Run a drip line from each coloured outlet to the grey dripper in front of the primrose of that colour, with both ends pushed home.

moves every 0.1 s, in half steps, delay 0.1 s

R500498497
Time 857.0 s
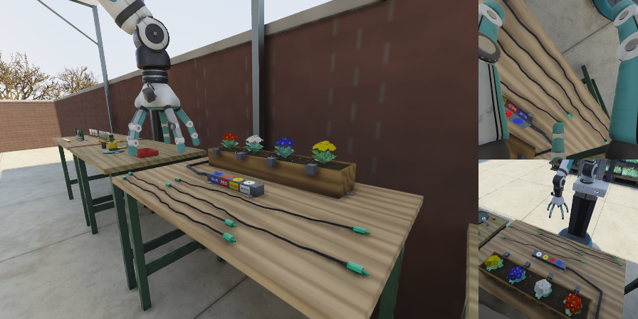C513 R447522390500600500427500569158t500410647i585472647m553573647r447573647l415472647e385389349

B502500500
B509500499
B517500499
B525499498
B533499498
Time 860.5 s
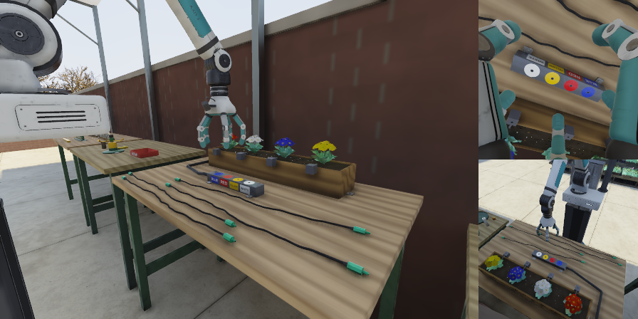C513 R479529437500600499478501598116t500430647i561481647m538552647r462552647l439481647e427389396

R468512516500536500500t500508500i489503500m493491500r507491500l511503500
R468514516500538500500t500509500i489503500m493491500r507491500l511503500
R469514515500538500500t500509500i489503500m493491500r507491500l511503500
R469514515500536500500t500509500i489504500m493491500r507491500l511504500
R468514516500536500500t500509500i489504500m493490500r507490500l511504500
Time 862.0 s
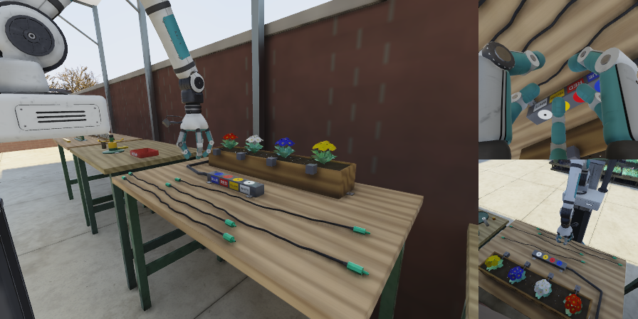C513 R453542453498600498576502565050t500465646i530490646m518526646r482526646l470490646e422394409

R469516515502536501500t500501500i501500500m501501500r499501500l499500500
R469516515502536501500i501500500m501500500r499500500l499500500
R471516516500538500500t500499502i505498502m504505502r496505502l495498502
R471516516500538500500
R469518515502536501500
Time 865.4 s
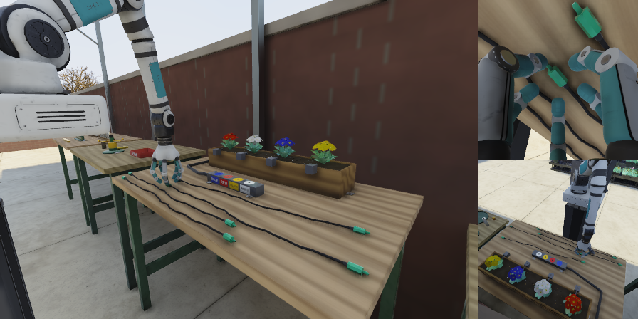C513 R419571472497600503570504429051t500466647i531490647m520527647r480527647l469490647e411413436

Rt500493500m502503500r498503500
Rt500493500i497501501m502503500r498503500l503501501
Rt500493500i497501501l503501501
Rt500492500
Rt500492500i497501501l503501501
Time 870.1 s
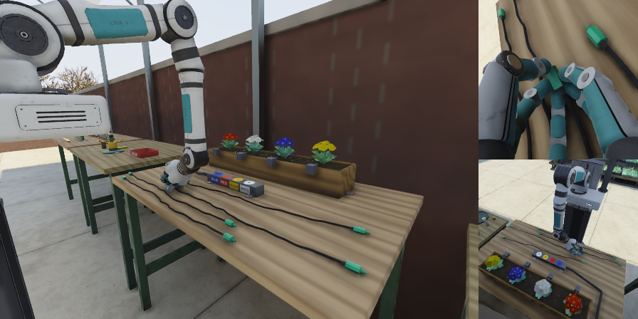C513 R421572469439551560537586464023t500475647i514496649m509513647r490514646l485496649e453439425

Rt500505500
R501496498t500505500
R501494498t500506500
R500492497t500504498i487503494m496494497r504495497l512503494
R505484496497500498500t500509494i478506486m490486490r509487491l521506487
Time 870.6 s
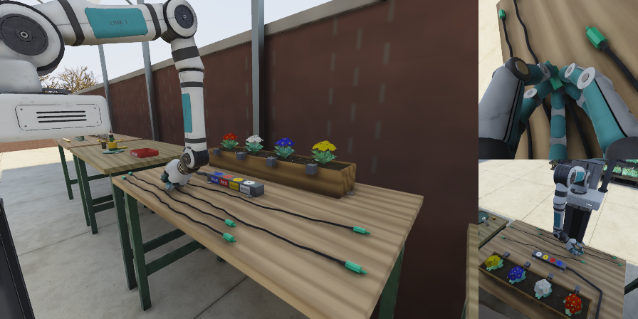C513 R421572469439551560537586464019t500481647i513497649m509513647r490513646l486496649e453438425

R516470499492502491500t500514490i471508479m486480484r514481485l529508480
R526462502487504488500i471509478m486481484r514482485l529509479
R532460504482506484500t500511494i472509480m487482486r513483487l528509480
R535464506480506480500m487483486
R534468510478504479500
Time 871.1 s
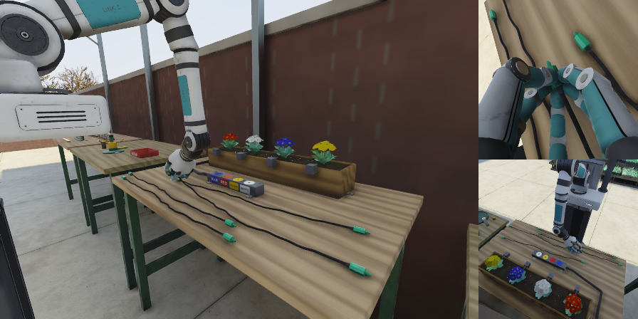C513 R429563470449567554545575451011t500486643i511496648m508510645r492510645l486496648e446422421

R535472513477506481500
R537474514478506479500
R537476514477506478500
R537478514474508478500
R535480516474508478500
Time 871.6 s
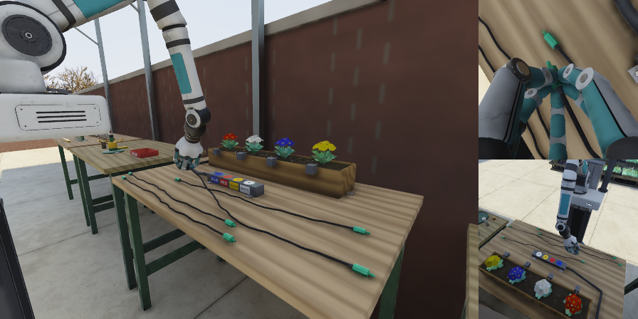C513 R440557474467586539555551434011t500486643i511496648m508510645r492510645l486496648e435409419

R535480516475506479500
R535482516474506481500
R532484514476508482500
R532484514476508482500
R533484512474506481500
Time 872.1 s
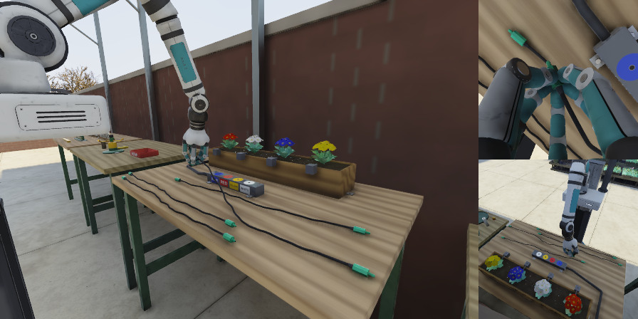C513 R450553479486597519557524421011t500486643i511496648m508510645r492510645l486496648e428406421

R535486513473506480500
R538488513473508480500
R539488511471508481500
R540490510470508480500
R541492508470508480500
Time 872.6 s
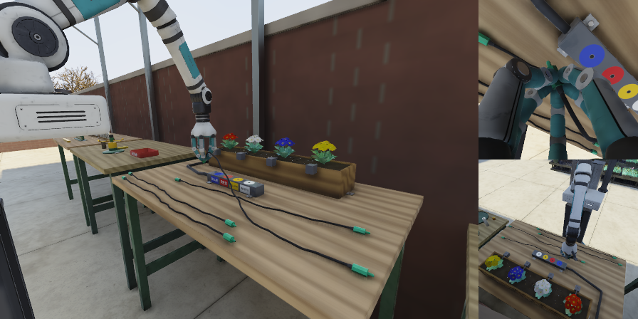C513 R461550482504600492553491416011t500486643i511496648m508510645r492510645l486496648e425411428

R541492508471506481500
R544496505471506481500
R544500500471508481500
R542504494470508483500
R539506487472506484500
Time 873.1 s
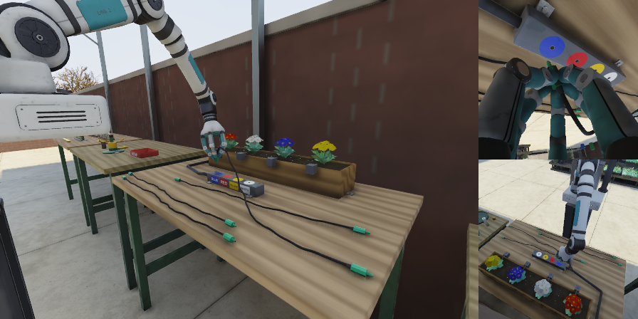C513 R473550483518592464543460419011t500486643i511496648m508510645r492510645l486496648e427424437

R538514476473504485500
R534522463475504487500
R528522459480504490500
R520518463486504492500
R512512474
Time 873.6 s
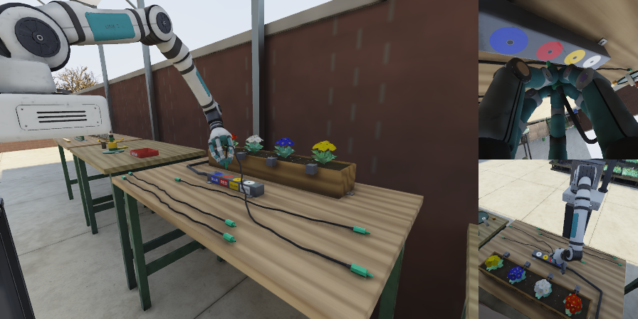C513 R482555474526580445534440428011t500486643i511496648m508510645r492510645l486496648e431436441

R505504486498500499500
R501498496
hold
hold
hold
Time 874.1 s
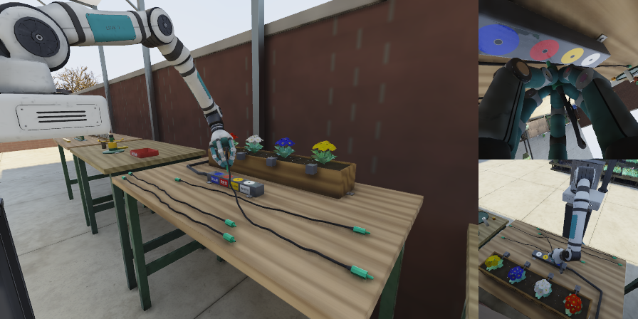C513 R483556472526579445534439429011t500486643i511496648m507510645r492510645l486496648e431437441

hold
hold
hold
hold
R501510498497500498500
R501520498495500496500
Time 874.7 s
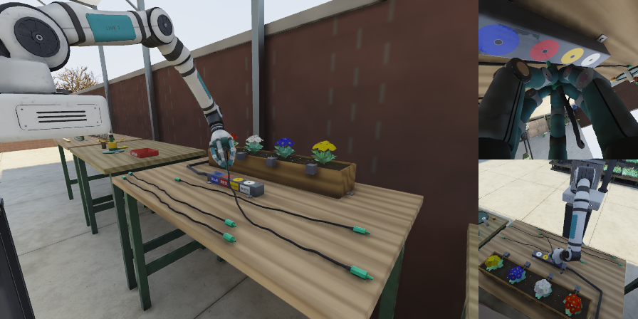C513 R483556472527578444533438429011t500486643i511496648m507510645r492510645l486496648e431438441

R501520498
R500512497
R499508492
R499508487
R500510490
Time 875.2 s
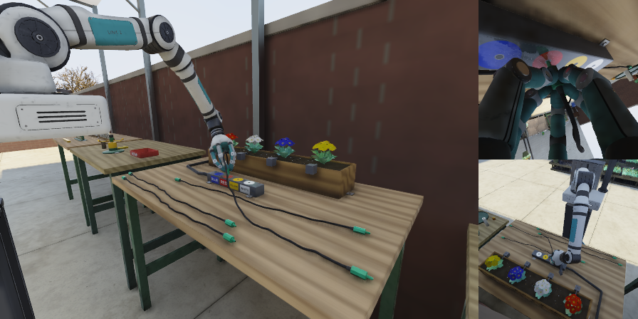C513 R483561471527577443533437430011t500486643i511496648m507510645r492510645l486496648e431441442

R501512496
R500520497
R501526496
R501530496
R501532496
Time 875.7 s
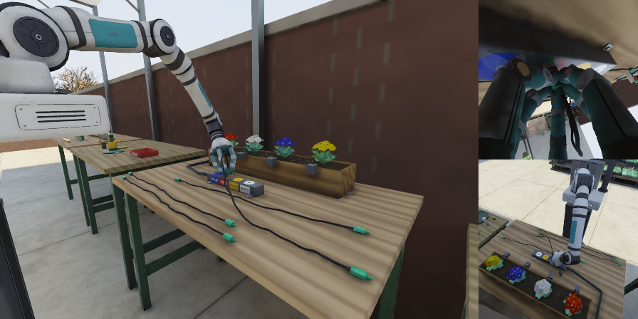C513 R483564472528577443532436430011t500488642i511498648m507511645r491512645l486497648e432445443

R500534493
R500532493
R500522493r513480486l529505481
R502510491
R502502491
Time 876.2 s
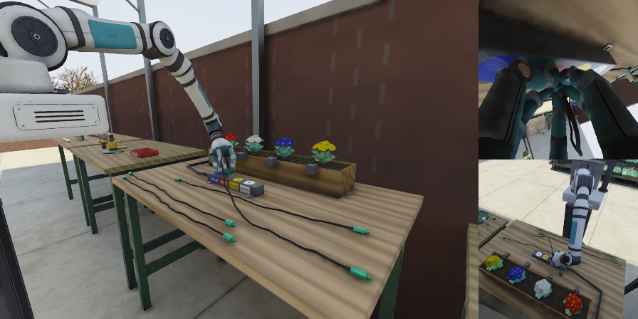C513 R483564472528577442532436430012t500488642i511498648m507512645r491513645l486498648e431445443

R500494493l529506480
R500494493r513482487l529508480
Rl529508480
hold
hold
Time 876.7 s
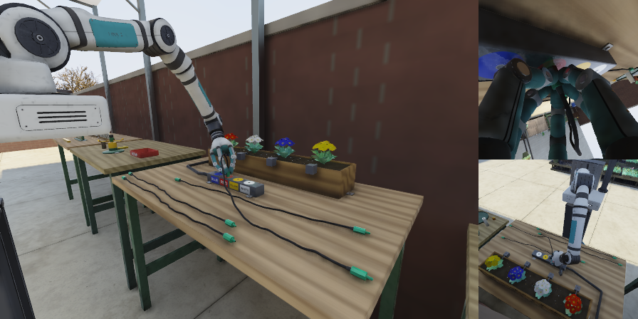C513 R483563472527578443533437430010t500486643i511496649m507510645r491511645l486496649e432443443

Rt500507496i476508483m490486489r511486489l525508483
R501500496t500497500i493503492m498498496r503498496l509502492
Rt500485503i513496497m508512501r493511501l490496497
R500500497t500481504i520494498m512517502r489516502l483494498
R498498499t500481504i522493500m513518503r488517503l481494500
R498494503t500489502i514496501m508510502r493510502l487496501
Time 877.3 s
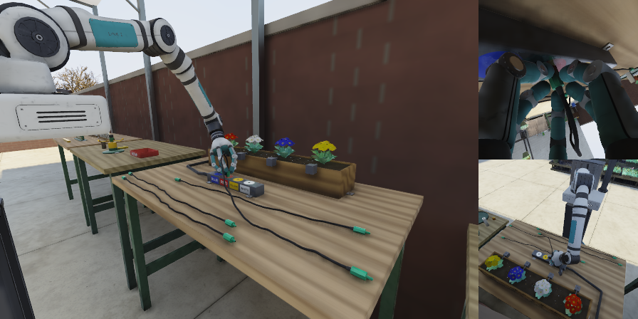C513 R483563471527577443533437430035t500475645i523492646m515521646r485521646l476492646e432443443

R494484508t500490502i505498500m503504500r498504500l495498500
R489472515t500491502
R481452526503498500500t500496501i499500500m499499500
R469438532506496502500t500502500
R446446530512490507500
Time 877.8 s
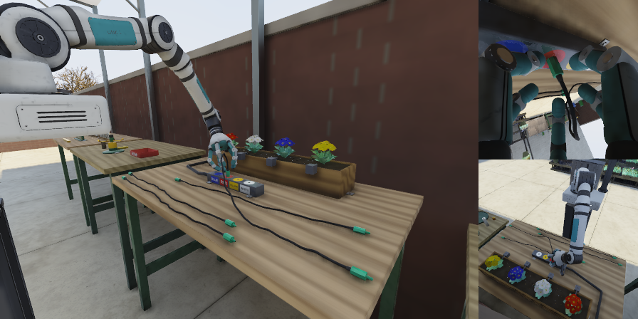C513 R480555477528578444534438429053t500463647i532490646m520527646r481527646l468489646e428437442

R425462524519486511500
R414478519524482515500
R413492513527480517500t500501500
R416504510526480519500r500499500
R417512508526482519500
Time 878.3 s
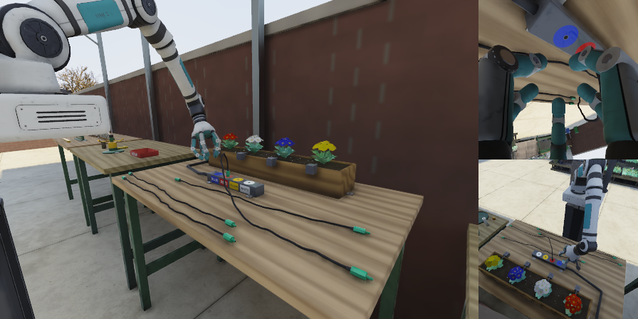C513 R458549483525591466552458426050t500467647i531490646m519526646r481527646l468489646e417418437

R418520510526482522500
R420526508525480523500
R421538509523480522500
R424546509522480524500
R431554506521482523500
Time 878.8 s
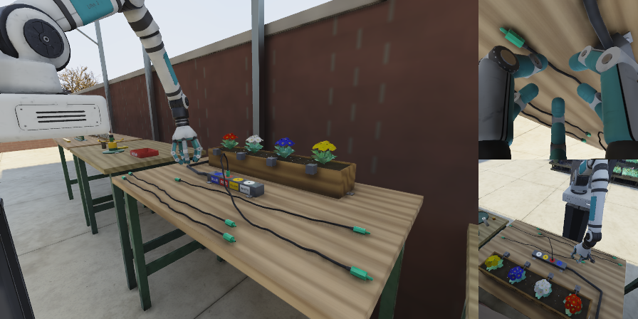C513 R435558487510599491571487431050t500467647i531490646m519526646r481526646l468489646e412413435

R441558506517484520500
R466554502512490514500
R490544500507496508500
R500526497502498504500
hold
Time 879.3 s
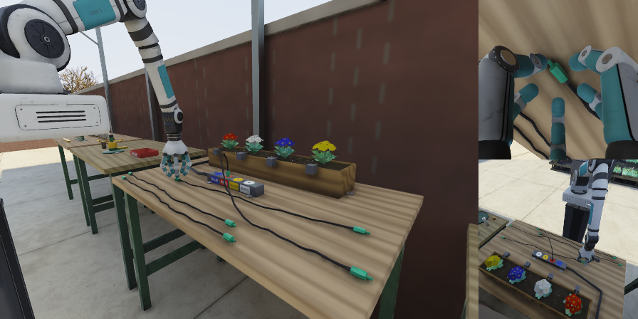C513 R424571489497600503578504438050t500467647i531490646m519526646r481526646l468489646e412420440

hold
hold
R501498498t500494499i497501500m502503500r498503500l503501500
Rt500493500
Rt500492500m502503500
Rt500490501i497501500l503501500
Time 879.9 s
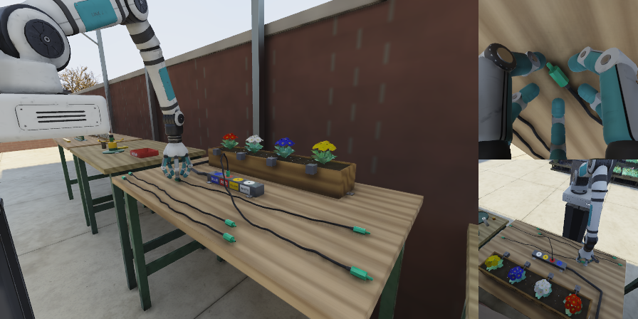C513 R424572489497600503579504438057t500462646i529490646m521528647r479528646l470490646e413420440

Rt500491500
Rt500491500i497501500l503501500
Rt500491500i497501500l503501500
Rt500491500i497501500
Ri497501500l503501500
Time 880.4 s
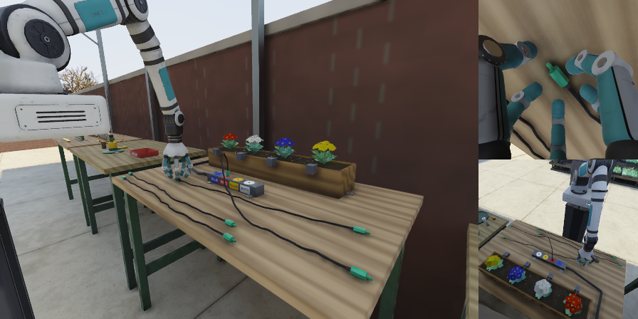C513 R424572489497600503579504438067t500448647i526492646m521529647r479529646l474491646e413420440

Ri497501500l503501500
Ri497501500l503501500
Ri497501500l503501500
R500500497i497501500l503501500
R505510494i497501500l503501500
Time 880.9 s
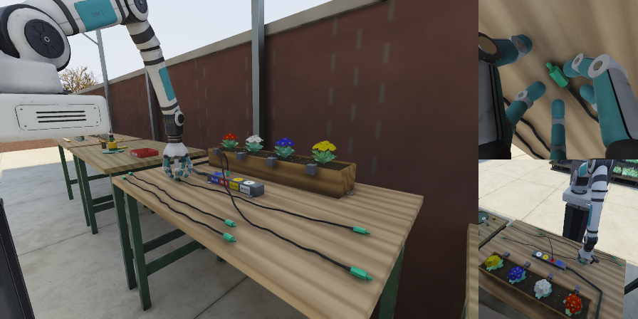C513 R424572489497600503579504438070t500443647i522493646m521529647r479529646l478493646e413420440

R510520490500498500500i497501500l503501500
R510520490i497501500l503501500
R506512492i497501500l503501500
R504504495i497501500l503501500
R501502496i497501500l503501500
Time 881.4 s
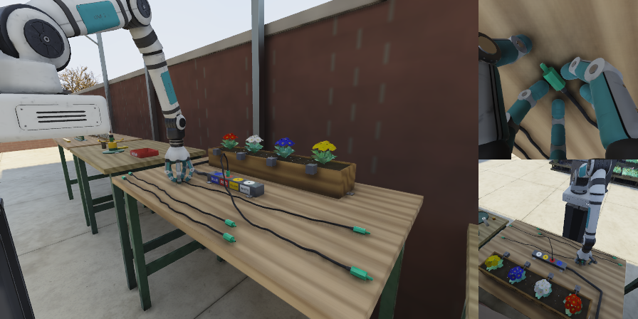C513 R426576488497600502579504439070t500443647i518494647m521529646r479529646l482494646e414423441

Ri497501500m501502501r499501501l503501500
Ri497501500r499502501l503501500
Ri497501500m502503502l503501500
Ri497501500m502504502r499503502
Rl503502500
R501502496i497501500m502505501r498503501
